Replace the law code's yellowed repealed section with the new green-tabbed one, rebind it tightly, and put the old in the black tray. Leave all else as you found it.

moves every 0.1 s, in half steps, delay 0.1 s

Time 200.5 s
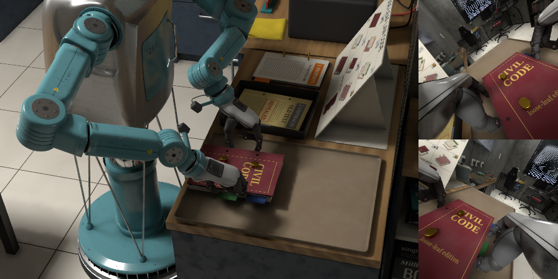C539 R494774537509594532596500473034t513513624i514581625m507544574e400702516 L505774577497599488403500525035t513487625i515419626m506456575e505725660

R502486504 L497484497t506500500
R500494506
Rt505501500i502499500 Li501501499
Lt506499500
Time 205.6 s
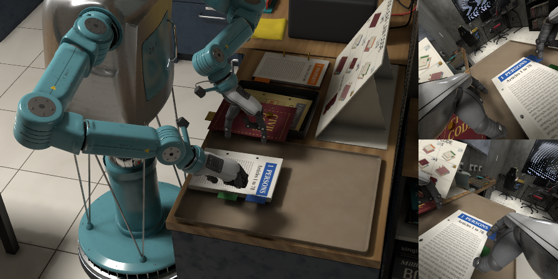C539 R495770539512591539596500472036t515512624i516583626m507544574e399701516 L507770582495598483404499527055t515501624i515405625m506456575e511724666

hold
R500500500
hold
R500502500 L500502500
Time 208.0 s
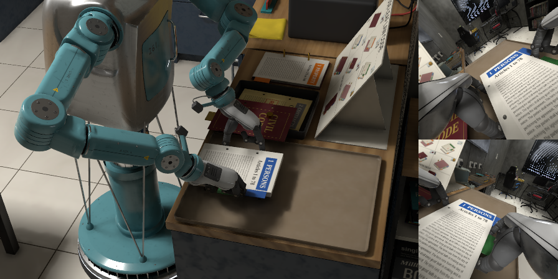C539 R494775538511592538596500471036t512512624i514582625m507544574e399702516 L505775576495599483404500527056t513502625i515405626m506456575e505729661

R502484510 L495482493t503501500i500501500e505482494
R502492510t508500500 Lt503500500m500500498
Rt508500500
Ri502499500 L495494493
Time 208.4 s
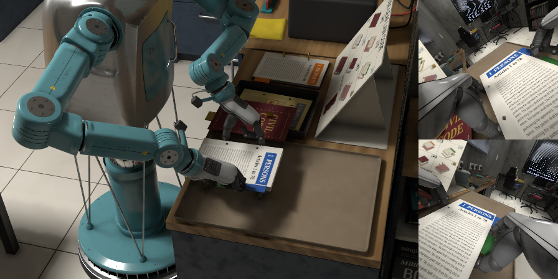C539 R493772539511592538596500472036t514511624i515582625m507544574e398701516 L505772576495599483404500527056t510502624i513406625m506456573e506725661

R504496511t507501500 L495494496
R509490523 L499488507
R516484540 L506482524
R524484565t507502500 L516484550
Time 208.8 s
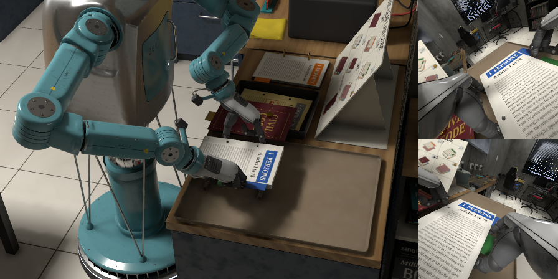C539 R494771540511592538596500472037t515511624i516581625m507544574e398701516 L506771578495599483404500527056t510502624i513405625m506456573e507725662

R530490585 L523490572
R533494598i501500501 L528496581e541500582
R533496601501502498500e566526496 L529498584499504502500e537496586
R533496601 L529496584e532496590
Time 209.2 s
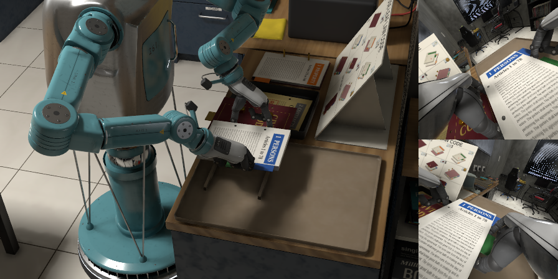C539 R500770557511592538596500471036t515511624i515582625m507544574e406705515 L512770594495598483404500527056t510502624i513405625m506456573e515726676

R536496601 L529496587e525498592
R534498602503500500500t507502501 L529496587500502500500e521496593
R534496602503502500500i501500500 L529498587500504500500e514492595
R533496601 L530496585e507488597
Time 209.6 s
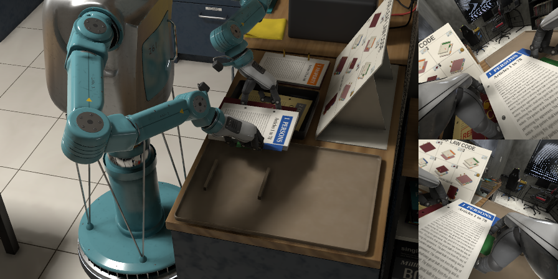C539 R507770576512592538595500470037t515511624i515581626m507544574e422711516 L519770613495598483404500528056t510501624i513405625m506456573e521726696

R533496601t507503500 L529496584e500486599
R534498599501502498500 L527498586e493486599
R536496601 L527498586499504502500e486482601
R534496602 L530496585e479480600
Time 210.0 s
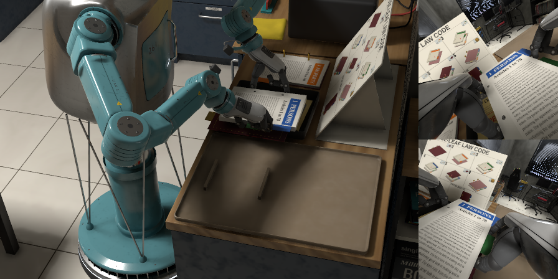C539 R514770595512591538595500469036t515511625i515582626m507544574e441720522 L527770632495598483404500529056t510501624i513405625m506456573e521723717

R534496599t508503500 L529496584e473478597
R534496599500502500500 L527498586498504499500e465474594
R534496599 L527496586
R533496601501502498500 L527496586499504502500
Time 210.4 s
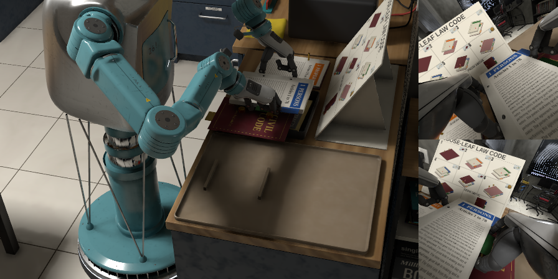C539 R521770615512592538595501468036t515511625i515582626m507544574e459726535 L534770652495598483405500530055t510501624i512404625m506456573e516718739

R533496601 L529498584499504502500
R534494599i500501499e560510590 L529498584
R534494599501502498500e555504590 L527498586
R534496599t508503499e548502595 L529496584500504500500
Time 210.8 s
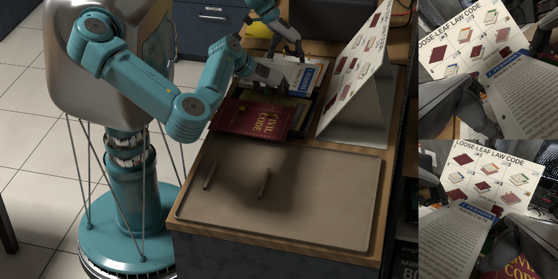C539 R528770634513592538594501467036t515511625i515582625m507544574e473730552 L542770671494598483405500531055t510501624i512404625m506456573e505712756

R533496598501502498500e539502596 L527496583
R532496595i501500500e532500595 L527498580497504500500
R531498591501502498500e523498590 L525500576497504500500
R525502573i501500501e515498575 L519504561
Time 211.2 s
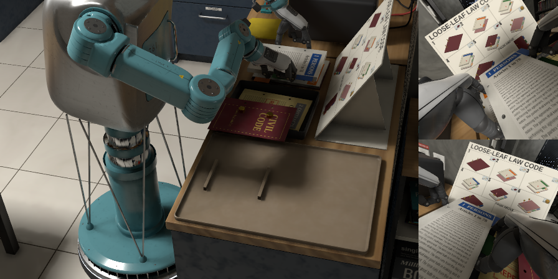C539 R535770653513592538594501466036t515511624i515582625m507544574e481731571 L549770690494598483405500533055t510501624i512404625m506456573e494707767

R518508557503502497500t509503501e508502559 L512510542
R513516540 L507518526
R511520530t509504501 L504522517
R506512521 L500514506
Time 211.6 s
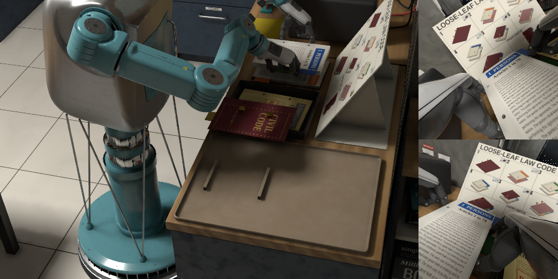C539 R539773663514592538594500466036t515511624i515582626m507544574e483731583 L552773700494598483406500533055t511501624i512404625m506456573e488704771

R502502513
hold
Ri500501500
L495500491
R500500503502504501500 L496502486499504502500
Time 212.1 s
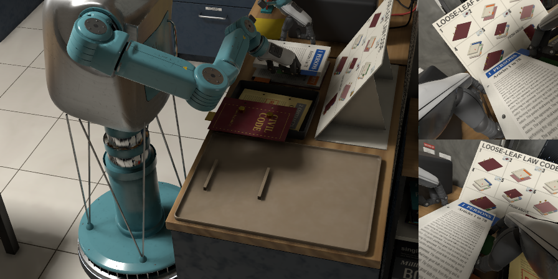C539 R539775664514591538594500466036t515511625i515582626m507544574e483732585 L553774701494598484406500533055t511500624i512404625m506456573e488705771

R497504500502506501500 L496506483499508502500
R497508503t510504500 L496510486
R500510506500502500500t510504499 L495512491
L495506491
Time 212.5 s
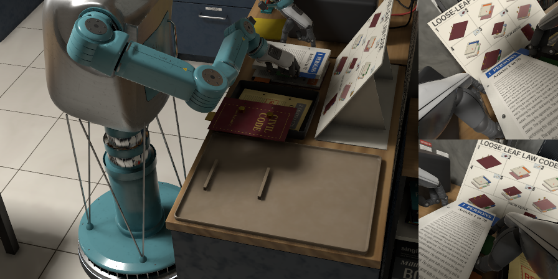C539 R538776664514592538593501464036t515512625i515582626m507544574e483733585 L553776700493598484407499536055t511501624i512404625m506456573e489705770

L495504491499502502500
hold
Ri501500500
hold
R502500507500502497500 L495502491496502499500
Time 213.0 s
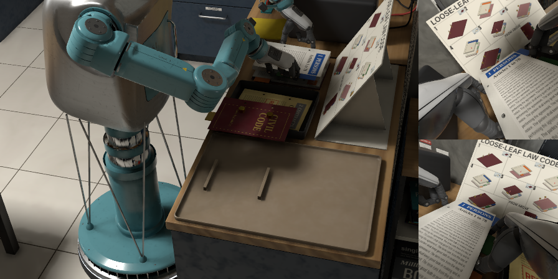C539 R539777664514592537593501464036t515512624i515582625m507544574e482733586 L553777700493598484407499535056t511501624i512404625m506456573e489706770

R501502508t510503501 L494504492
R501504508500502497500 L494506492497502497500
R502504507 L495508491
Rt511504500
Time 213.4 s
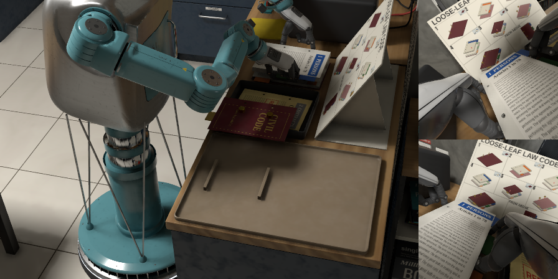C539 R538778664515592536593499463036t515511625i515582625m507544574e482734586 L553778700495598483407501536056t511501624i512404625m506456573e489706770

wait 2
R502494510 L495500493
R504492511 L497498495
L498498493
R504494508 L498498490
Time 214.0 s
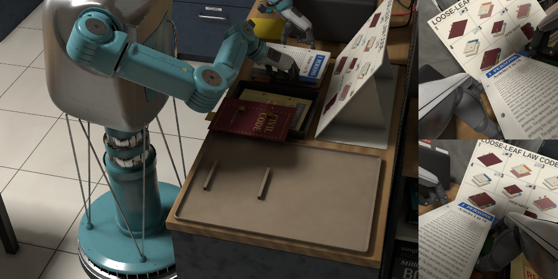C539 R539778664515592536593499463036t515512625i515582625m507544574e482734587 L553778700495598483407501535056t511501624i512404625m506456573e489706770

R502496504 L496498489
L495498488
R500496503 L493498486
R499496504 L492498488
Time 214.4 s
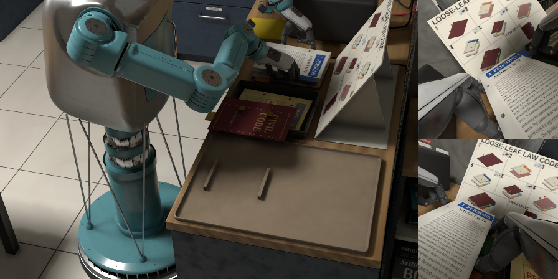C539 R539778664515592536593499463036t515512625i515582625m507544574e482734587 L553778700495598483406501535056t511501624i512404625m506456573e489706770

R499496507t510504499i500499499 L492498491
R501496508 L494498492
R502496510 L495498493
hold
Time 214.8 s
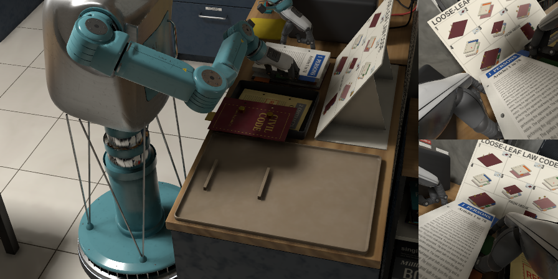C539 R538778664515592536593499463036t515511624i515582625m507544574e482734586 L553778700495598483407501536056t511501624i512404625m506456573e489706770

Rt510504500i501499500 L496500492
R503496505 L496500489
R503498505i501499501 L496502489
R503500505
L495502491
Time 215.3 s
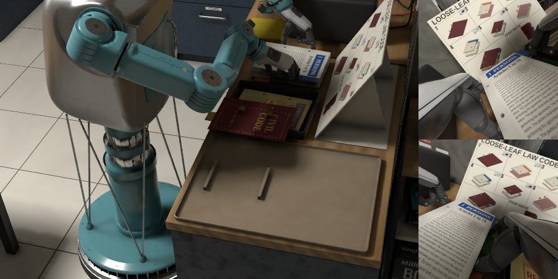C539 R538778664515592536593499463036t516511624i515581625m507544574e482734587 L553778700495598483407501535056t511501624i512404625m506456573e489706770

hold
hold
R502490507i500500501 L495494491
R502486507 L495488491
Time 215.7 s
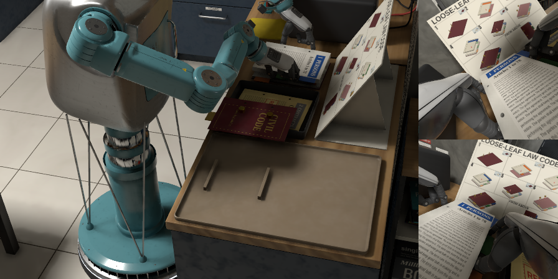C539 R539779664515592536593499463036t516511624i515581625m507544574e482734587 L553778700494598483406501535056t511501624i512404625m506456573e489706770

R502486507t509505501
Ri500501500
Ri500501499
Rt506503500
Rt502501499
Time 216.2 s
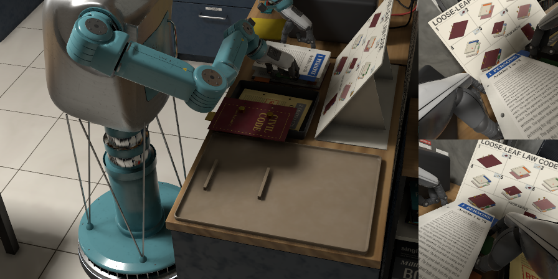C539 R539777664515592536593499463036t515511625i515582626m507544574e482734587 L553777700495598483407501535056t511501624i512404625m506456573e489706770

R500496506498500496500t501501500i501500500m500500499 L495500491494502498500
R500496506497500495500i501499500e504490508 L493504489493502496500
R500500506497500495500 L494506492494502498500
R499502504 L495506491
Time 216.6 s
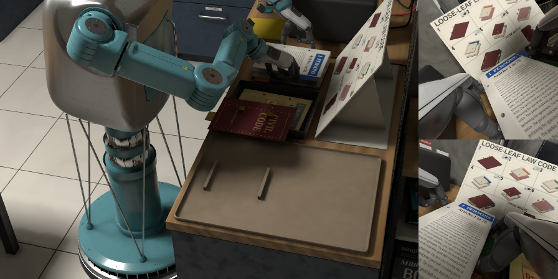C539 R539777664517592534593496463036t512511625i514582625m507544573e482733587 L553778700496598480407504535056t511501624i512404625m506456573e488706771

R499502504500500500500 L495504491
hold
R500498506
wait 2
R502494507 L495500493
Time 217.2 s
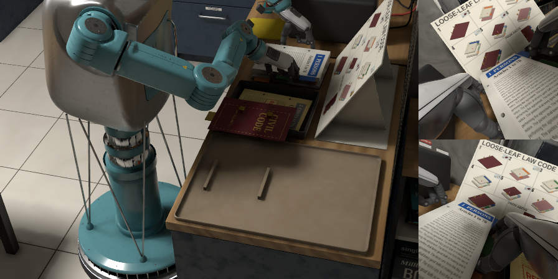C539 R539778664518593533593496463036t512511625i514582625m507544573e482733587 L553778700497598479407504535057t512502624i512404625m506456573e488706771

L497498495
R502494507 L498498493
R503494505 L498500490
R503494503
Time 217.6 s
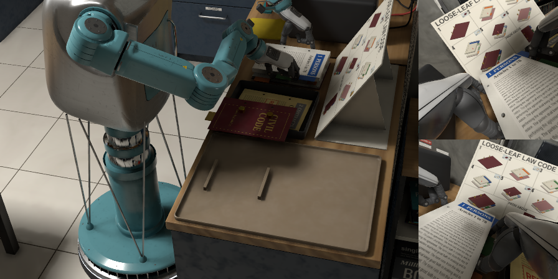C539 R539778664518593533593496463036t512511625i514582625m507544573e482733588 L553778700496598480407504536056t512502624i512404625m506456573e488706771

R502496501 L495498488
R499496502
R497496503 L493498489
R498496506
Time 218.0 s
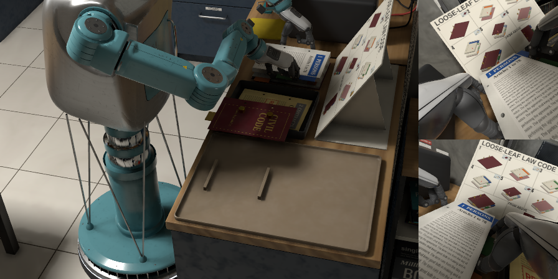C539 R539778664518593533593496463036t512511625i514582625m507544573e482733587 L553778700496598480407504535056t512502624i512404625m506456573e488706771

L492498494
R501496508 L495498496
R502496510
R502498507 L498498493
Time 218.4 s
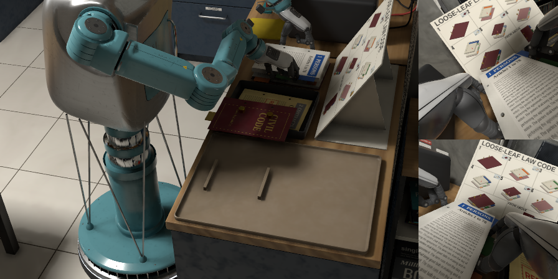C539 R538778664518593533593496463036t512511625i514582625m507544573e482733587 L553778700496598480407504536056t512502624i512404625m506456573e488706771

R502498504 L498498490
R502498504
R502498504 L498500490
R500498506
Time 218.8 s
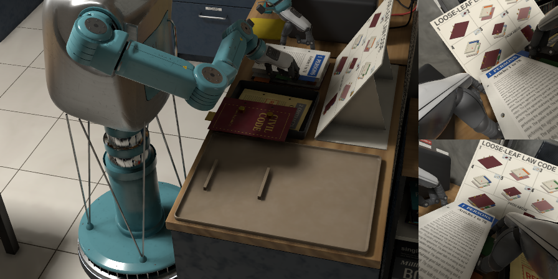C539 R539778664518593533593496463036t512511625i514582625m507544573e482733588 L553779700496598480407504535056t512502624i512404625m506456573e488706771

hold
hold
R500502506 L495504491
R500508506 L495510491
R500506506500500500500 L496508492497502500500
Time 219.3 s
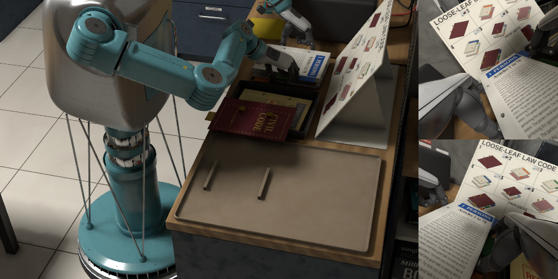C539 R539779664518593533593496463036t512511625i514582625m507544573e482733588 L553779700496598480407504536056t512502624i512404625m506456573e488706770

L496502492
hold
hold
R500498503t503502500 L497500495
R500500500t503501500i501500500 L497502497i503501501m500500501
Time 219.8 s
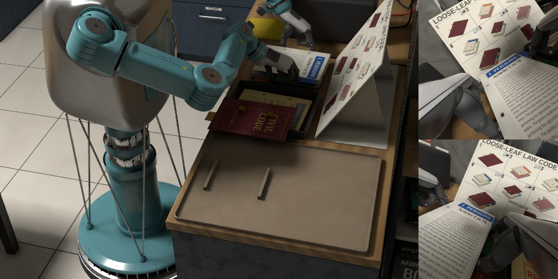C539 R539780664517593533593496462036t512511625i514582625m507544573e482734588 L553780700496598479407504536057t512502624i512404625m506456573e488707770

R498502499t503499500i501501500m499500501 L498504499t503501500i503499500
R497502495t503499500i501502500 L500504500m500500502
R498502493t503499500m500500501 L500502503t503502500i502499500m500500501
R498502493t503499500 L500500503
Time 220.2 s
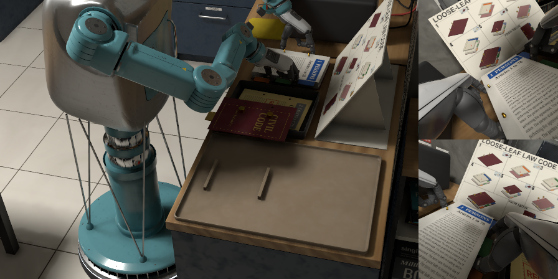C539 R538780663518593533593496463037t514511625i515583625m506543574e482734587 L553781701496598479407504536057t513502624i515404625m506456574e488707770

R498494496 L500492503
R498480496t500500499 L500480503t502501500
R500458497t499500500e512480492 L502458501
R500446497e514472493 L500446500t501498500i500503500
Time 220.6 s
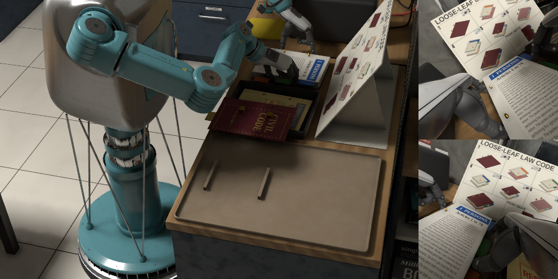C539 R538777662518593533593496463038t516510624i515583625m506543574e482734586 L553778701496598479407504536059t515504624i515403625m506456574e488706771

R501462498e510480498 L500458500502500501500t500499500
R501486498499500502500t500501500i500499500 L499482502504500501500t499498500m500500499
R500498500 L500496500t499498500i500503500m499500500
R503498500500498503500t500499500 L500496500504498501500t500495500i500505500m500500501
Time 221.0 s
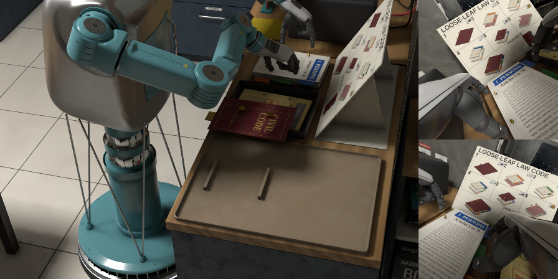C539 R538771662517593533593496463038t515510624i515583625m506543574e484730585 L553771701496598480407503536056t516502624i515406625m506456574e486704772

R503498500499498504500t500501500 L498496499504498501500t500495500m500500501
R503498497497498503500t500499500i500499500 L498496499504500501500t500496500i500506500
R501498498t500501500 L500498500506500500500t500496500
R501498498499500502500t500499500 L500496500t500496500i500505500
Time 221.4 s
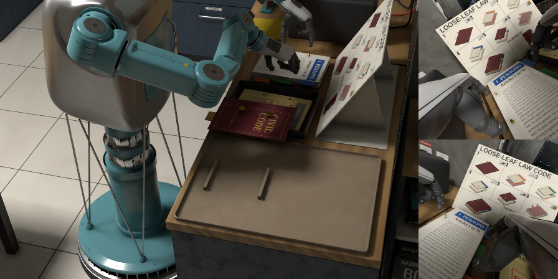C539 R538770661515593532593498464037t515510624i515582625m506543574e484729585 L553771701495598483407502536047t515497624i515412625m506456575e486704772

R501498498497500503500t500501500 L500496500503498500500t500496500
R503498500497498503500 L500496500504498501500t500496500i500505500
R503498500 L498496499t500496500
R501498498500500503500 L498496499504500501500t500496500
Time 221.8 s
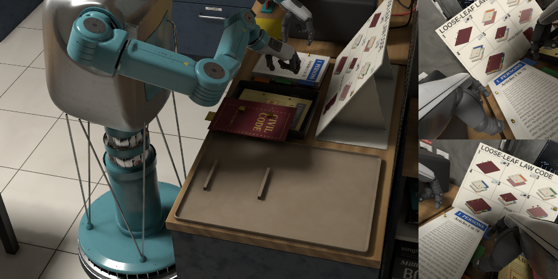C539 R539770661513594531594499465036t515511624i515582625m506543574e485728586 L553770702496599486406501535040t515492624i516418625m506456575e487704771

Lt500496500
Lt499500500i500502500m500500499
Lt500501500
Lt500499500i500501500
R500500497i500499500 L498500496t500499500
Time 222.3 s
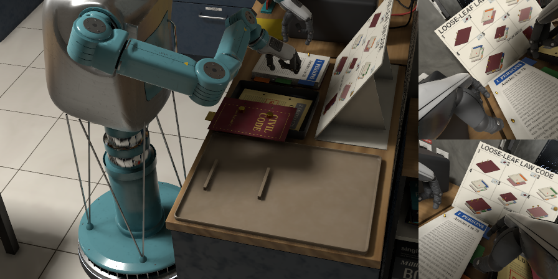C539 R539770661512594531593500465036t515511624i515582625m506543574e485728585 L553769702495599488406500535036t515490625i516421625m506456574e487704771

R493500484i499500500 L493500484t500498500i500499500
R484500466 L486500467m500500501
R474500441 L475500445500498500500
R467498425500498500500i500499500e485502419 L467498428
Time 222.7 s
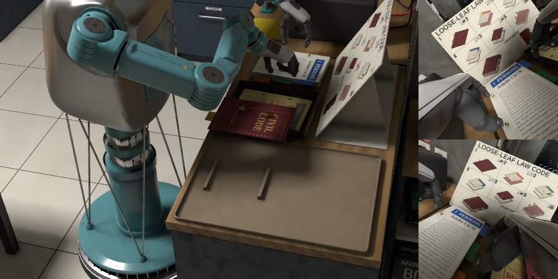C539 R536770656512594531594500465036t515511624i515582625m506543574e484729582 L550769697495599488406500535035t515488624i516420625m506456574e489704770

R461498415t500501500e478498411 L462498418e544514469
R460498411e469498409 L460498414
R458500410e461498410 L461498412
R457500409e455496410 L460500411
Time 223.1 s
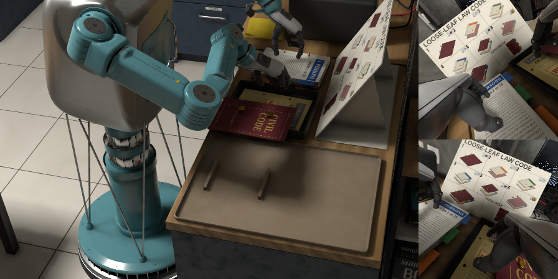C539 R528769638512594532594499465035t515512624i515581625m506543574e479729563 L542769679496599488406500534034t515488624i516420625m506456575e497708764

R458500407499498502500e450492411 L460500411500498500500
R459498408e443488413 L458498413
R458498410e435484416 L458498413
R458498410i500499500 L460498411
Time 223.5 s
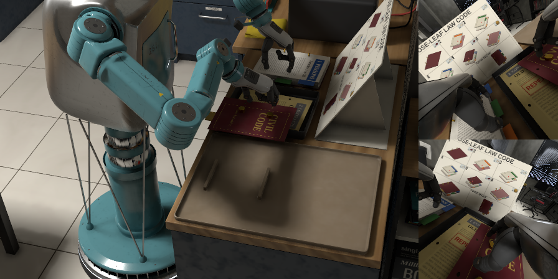C539 R519769618512594531594499466035t515512624i515581625m506543574e468728544 L533769660496599488406500533034t515488624i516420625m506456575e509714751

R460500414t500501500i501500500 L461500415
R463502419 L465502424
R468504429 L469504432e526520420
R472506437 L472506440e519516427
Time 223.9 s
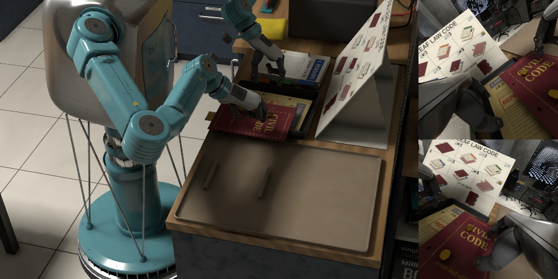C539 R510769600512594531594499466034t515513624i515581625m506543574e451724529 L525769643496599488406500533034t515488624i516420625m506456575e518720732

R477508449 L477508452e512514442
R481508463 L486506464
R490504481 L491504479
hold
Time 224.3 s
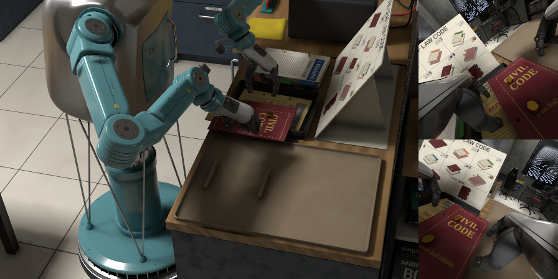C539 R505770591512594531594500466034t515513624i516581625m506543574e438721522 L521770634496599488406500533034t515488624i516420625m506456575e521723719

hold
hold
R503512500500498500500 L497510503500498500500
R503524500500496500500 L496522505500496500500
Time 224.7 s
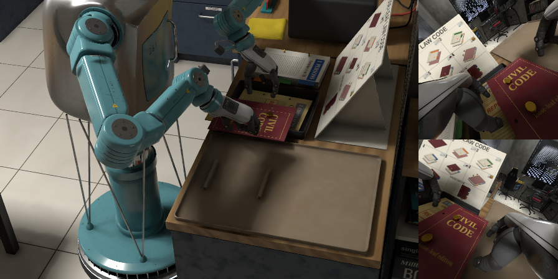C539 R505771591511594531594500466034t515513624i516581625m506543574e437721521 L520771633496599488406500533034t515488624i516420625m506456575e521724718

R502530501 L497530503
R500528503e500506503 L500530500
R500520506 L498522496
R504510508 L498510490
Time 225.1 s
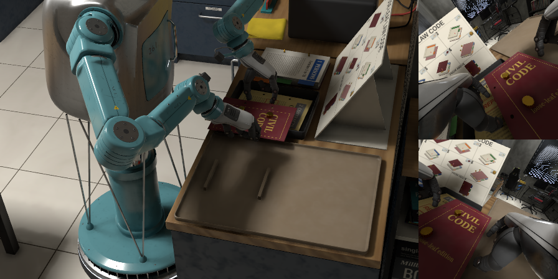C539 R506776591511594531595500468034t515513624i516581625m506543574e437722522 L520776634496599488405500531034t515488624i516420625m506456575e520727718

R504506511 L496504489
R504502511 L496502489
hold
L498498496i500499500
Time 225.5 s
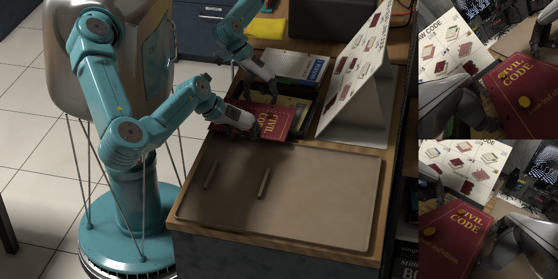C539 R506778593511594531595500468034t514513624i515581625m506543574e439724523 L519777632496599488405500531034t514487624i515420625m506456575e519728716

R500494503t502500500 L498494496t502500500
R500486503 L498488496
R500480503t503500500 L500480497t503500500
R499476504 L498474499
